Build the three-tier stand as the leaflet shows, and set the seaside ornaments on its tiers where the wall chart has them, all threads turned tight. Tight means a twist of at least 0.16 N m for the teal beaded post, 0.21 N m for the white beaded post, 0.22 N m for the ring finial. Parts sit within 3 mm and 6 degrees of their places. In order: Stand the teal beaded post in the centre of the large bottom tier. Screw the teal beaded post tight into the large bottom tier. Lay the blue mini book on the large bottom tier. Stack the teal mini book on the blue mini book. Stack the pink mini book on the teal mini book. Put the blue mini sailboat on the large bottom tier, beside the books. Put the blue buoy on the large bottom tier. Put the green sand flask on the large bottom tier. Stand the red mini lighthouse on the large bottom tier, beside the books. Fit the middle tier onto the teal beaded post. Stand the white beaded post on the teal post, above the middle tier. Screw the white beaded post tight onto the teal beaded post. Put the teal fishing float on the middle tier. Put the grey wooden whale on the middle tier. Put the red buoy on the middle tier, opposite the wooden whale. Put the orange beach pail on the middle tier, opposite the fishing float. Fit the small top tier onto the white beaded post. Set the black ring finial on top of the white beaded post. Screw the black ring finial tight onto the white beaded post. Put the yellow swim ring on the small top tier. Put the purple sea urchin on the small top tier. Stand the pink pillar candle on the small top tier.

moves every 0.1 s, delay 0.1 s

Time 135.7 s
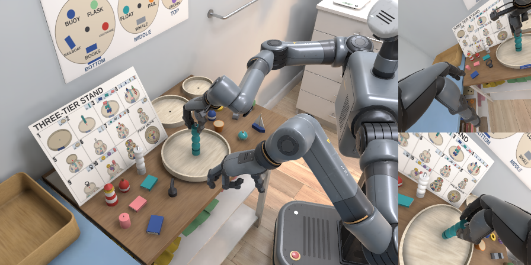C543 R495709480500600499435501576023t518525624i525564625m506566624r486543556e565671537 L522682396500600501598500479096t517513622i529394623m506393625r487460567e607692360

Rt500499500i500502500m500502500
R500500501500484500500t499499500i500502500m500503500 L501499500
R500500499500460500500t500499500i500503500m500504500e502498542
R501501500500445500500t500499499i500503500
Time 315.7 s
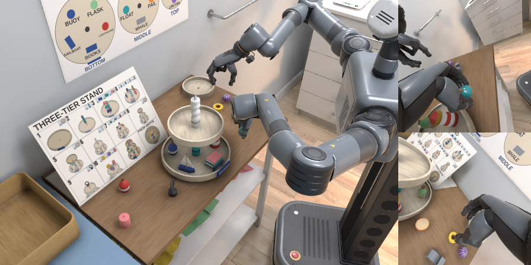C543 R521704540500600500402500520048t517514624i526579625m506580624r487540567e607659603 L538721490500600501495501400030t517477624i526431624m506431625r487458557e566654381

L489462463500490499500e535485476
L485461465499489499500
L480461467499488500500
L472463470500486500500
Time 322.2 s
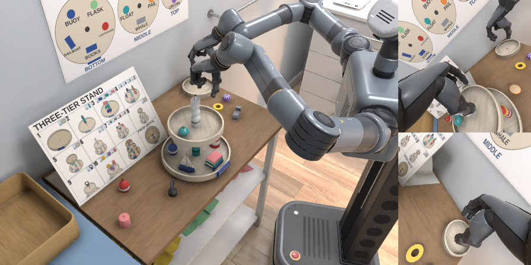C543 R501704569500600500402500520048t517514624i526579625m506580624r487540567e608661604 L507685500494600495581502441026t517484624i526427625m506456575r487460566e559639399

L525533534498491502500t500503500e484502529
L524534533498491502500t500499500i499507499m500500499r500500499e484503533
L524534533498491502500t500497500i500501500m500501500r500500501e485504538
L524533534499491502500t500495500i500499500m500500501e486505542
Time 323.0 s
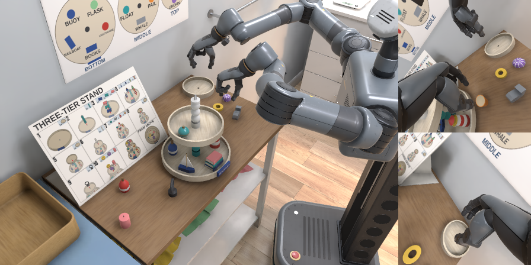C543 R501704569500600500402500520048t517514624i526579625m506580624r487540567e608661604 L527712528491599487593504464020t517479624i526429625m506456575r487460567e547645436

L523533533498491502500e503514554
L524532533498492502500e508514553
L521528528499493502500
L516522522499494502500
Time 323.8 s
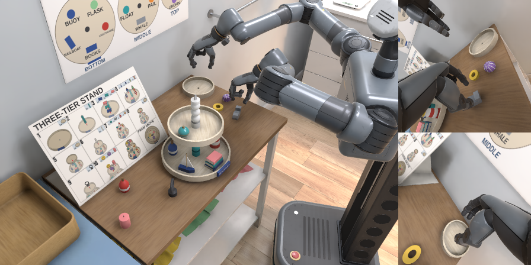C543 R501704569500600500402500520048t517514624i526579625m506580624r487540567e608661604 L538729545490598481598506479020t517479624i526429625m506456575r487460567e551654463

hold
hold
L500510500
L500519499
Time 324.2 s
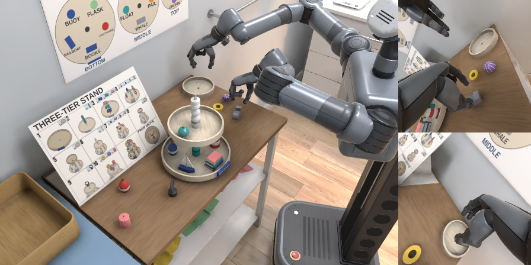C543 R501704569500600500402500520048t517514624i526579625m506580624r487540567e608661604 L538731545490598481597506479020t517479624i526429625m506456575r487460567e551655463

L500522500
L500519500
L501511500
L500503500
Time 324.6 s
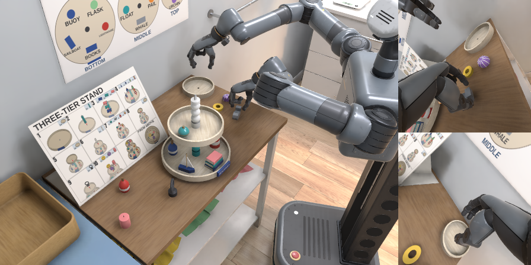C543 R501704569500600500402500520048t517514624i526579625m506580624r487540567e608661604 L539739545490598481597506479020t517479624i526429625m506456575r487460567e551659465

hold
Lt500497500i500502500
Lt500495500i500505500
Lt500495500
Lt500495500i500505500
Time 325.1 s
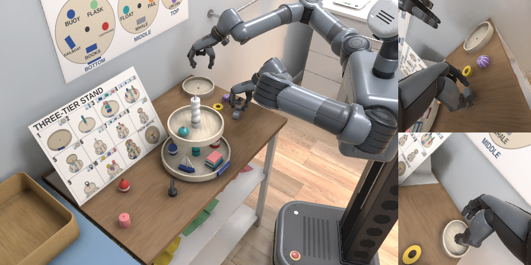C543 R501704569500600500402500520048t517514624i526579625m506580624r487540567e608661604 L538739545490598481597506479014t517475624i525433625m506456575r487460567e551659465

Lt500495500i500505500
Lt500495500i500505500
Lt500498500i500503500
Lt501496499i500504499m500500499r500500499
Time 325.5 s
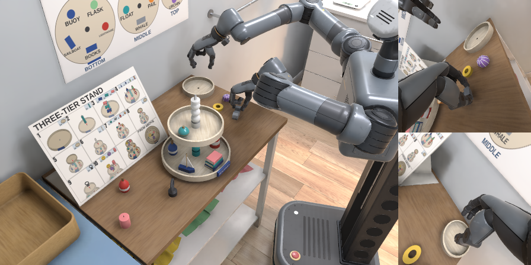C543 R501704569500600500402500520048t517514624i526579625m506580624r487540567e608661604 L538739545490598481597506479009t517471624i525436625m506456575r487460567e551659465

Lt501492497i499507497m500500497r500500497
Lt501489497i499510497
Li499509497m500500497r500500497
Li499510497m500500497r500500497
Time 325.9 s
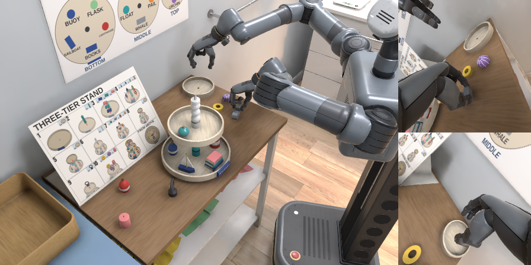C543 R501704569500600500402500520048t517514624i526579625m506580624r487540567e608661604 L538739545490598481597506479007t516470623i525437625m506456572r487460564e551659465

Lm500500497r500500497
Lt503490498m500500497r500500497
hold
L500497499m500500497r500500497
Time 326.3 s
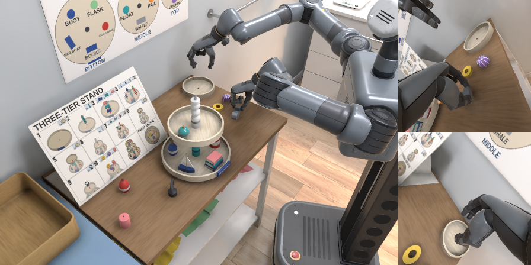C543 R501704569500600500402500520048t517514624i526579625m506580624r487540567e608661604 L538739545490598481597506479007t516470624i525437625m506456568r487460560e551659465

L498484495e499487493
L496469489500501500500t503490497m500500497r500499498e498478486
L492462479500502500500
L488461470500503500500
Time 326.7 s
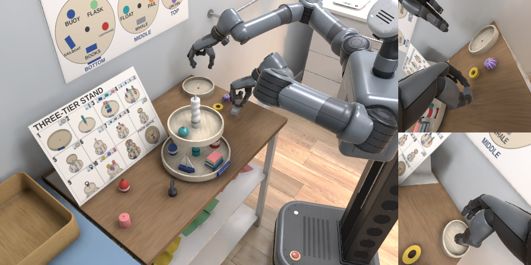C543 R501704569500600500402500520048t517514624i526579625m506580624r487540567e608661604 L536725538489598482597507476007t516470623i525437625m506456565r487459558e550652457

L486461466500504500500m500499498r500499499
L486461466499504500500
L487461467499503499500e502478457
L487461467499503499500e506478457
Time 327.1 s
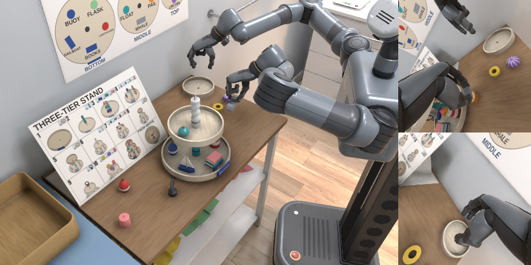C543 R501704569500600500402500520048t517514624i526579625m506580624r487540567e608661604 L530708524488598483596506471007t516470623i525437625m506455563r487458557e548642438

L486461466500504500500
L485463465500504500500
L484468461499504500500
L482475457499504500500
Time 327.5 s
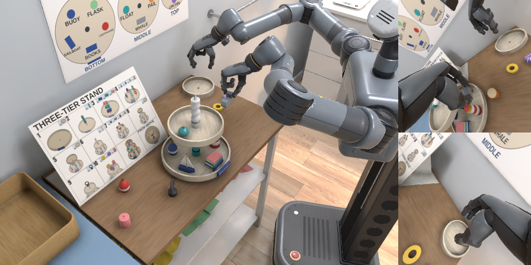C543 R501704569500600500402500520048t517514624i526579625m506580624r487540567e608661604 L524695510487598484594507466007t516470623i525437625m506455563r487458557e553637418

L481485454500505500500e518500450
L480494452500505500500
L480501451499505500500
L481505453499505499500
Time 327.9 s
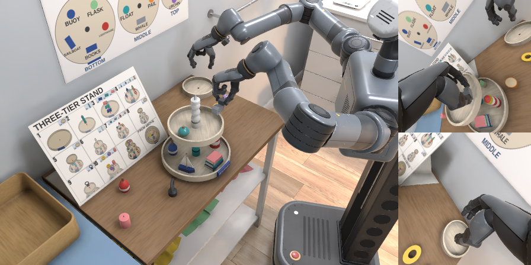C543 R501704569500600500402500520048t517514624i526579625m506580624r487540567e608661604 L514691486485598485590507457007t516470623i525437625m506455563r487458557e561639396

L483508460500504500500
L488510470500503500500
L494507484
L498502496
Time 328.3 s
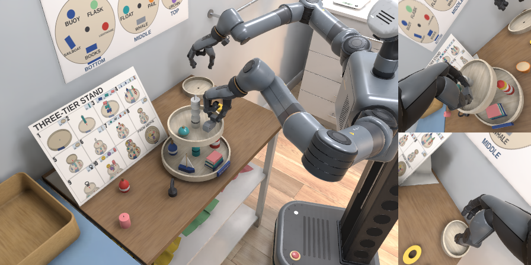C543 R501704569500600500402500520048t517514624i526579625m506580624r487540567e608661604 L510694476485598486588507454007t516470623i525437625m506455563r487458557e568643384

hold
hold
L500507500
L501514500500500501500e499501500
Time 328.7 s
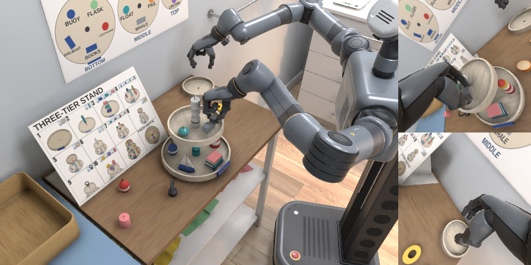C543 R501704569500600500402500520048t517514624i526579625m506580624r487540567e608661604 L510696476485598485589507454007t516470623i525437625m506455563r487458557e568644385

L501514500
L500508501t502493498i499508497
L500504500t501498499i500503499
Lt500501500i500499500
